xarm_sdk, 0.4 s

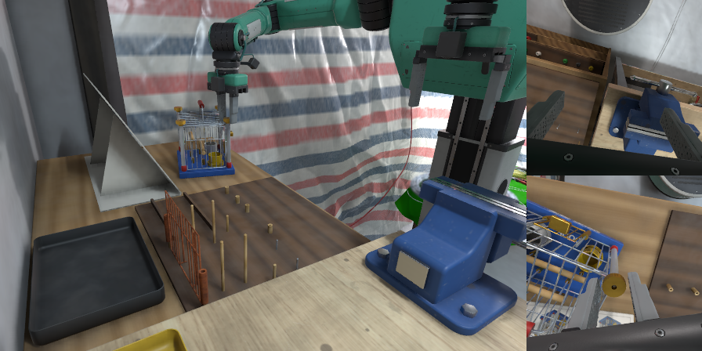R 435 -436 168, 0 0 -100, -24 97 0, 32. L 323 100 283, 0 0 -100, 0 100 0, 110. Base. Camera 911 373 387, -55 -74 -39, -81 59 2
right.set_servo_cartesian([435.0, -435.8, 167.7, 179.9, 0.1, -166.3])
right.set_gripper_position(245)
left.set_servo_cartesian([323.3, 99.8, 282.6, 179.9, -0.1, 180.0])
left.set_gripper_position(850)
base.move(0.0, 0.0, 0.0)

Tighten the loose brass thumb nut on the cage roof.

right.set_servo_cartesian([434.8, -436.3, 167.3, 179.8, 0.0, -155.3])
left.set_servo_cartesian([323.1, 99.9, 282.6, 179.9, -0.1, 180.0])
base.move(-0.1, 0.0, 0.0)
